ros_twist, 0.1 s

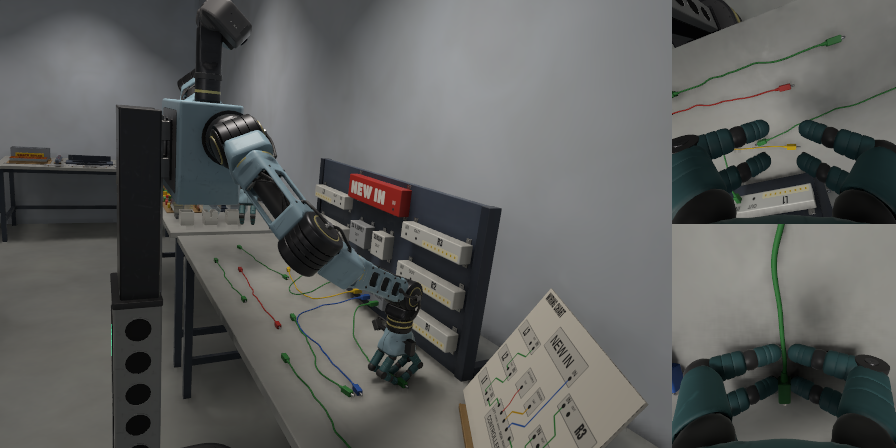R 422 -385 -7, 1 -3 -100, 99 12 0, 5, tips 19 -10 109, 19 11 109, -19 13 110, -19 -13 110. L 284 407 172, 2 -1 -100, 29 96 -1, 24, tips 19 20 109, 19 -20 109, -19 -20 109, -19 20 109. Base. Camera -184 -1214 589, 44 87 -22, 90 -43 9

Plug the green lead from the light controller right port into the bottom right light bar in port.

right_twist: {linear: {x: 0.000, y: 0.000, z: 0.000}, angular: {x: 0.00, y: 0.00, z: 0.00}}
right_gripper: {position: 0.000}
right_thumb: {thumb_x: 0.000, thumb_y: 0.017, thumb_z: -0.002}
right_index: {index_x: 0.000, index_y: -0.016, index_z: -0.003}
right_middle: {middle_x: 0.000, middle_y: 0.000, middle_z: 0.000}
right_ring: {ring_x: 0.000, ring_y: 0.000, ring_z: 0.000}
left_twist: {linear: {x: 0.000, y: 0.000, z: 0.000}, angular: {x: 0.00, y: 0.00, z: 0.00}}
left_gripper: {position: 0.024}
left_thumb: {thumb_x: 0.000, thumb_y: 0.000, thumb_z: 0.000}
left_index: {index_x: 0.000, index_y: 0.000, index_z: 0.000}
left_middle: {middle_x: 0.000, middle_y: 0.000, middle_z: 0.000}
left_ring: {ring_x: 0.000, ring_y: 0.000, ring_z: 0.000}
cmd_vel: {linear: {x: 0.000, y: 0.000}, angular: {z: 0.00}}
